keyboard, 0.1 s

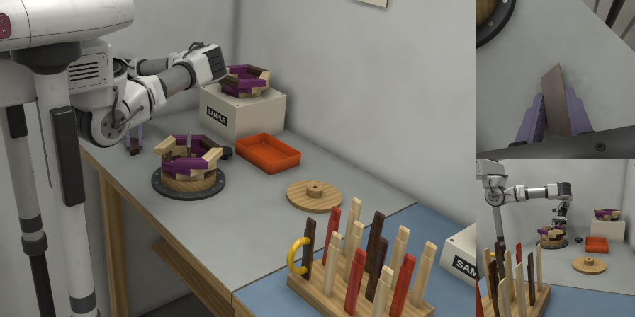R -275 709 1394, 12 82 -56, -98 -1 -22, 25. Base. Camera 1587, 2 47 88, 100 -5 0

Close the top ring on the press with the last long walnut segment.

> d1 r14 s1 q1 x25
